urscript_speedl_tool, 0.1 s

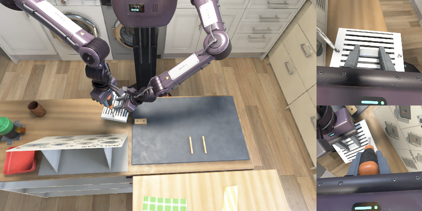R -186 757 439, 0 100 0, -47 0 -88, 29. L -175 897 507, -76 63 12, 15 0 99, 39. Base. Camera 1000, 4 87 49, 100 -4 0

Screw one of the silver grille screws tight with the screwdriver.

speedl(in_tool([-0.002, -0.005, -0.003, 0.01, 0.01, -1.99]), a=5) # right
rq_move(255) # right
speedl(in_tool([0.000, 0.000, 0.000, 0.00, 0.00, 0.00]), a=5) # left
rq_move(186) # left
set_base([0.000, 0.000, 0.00])
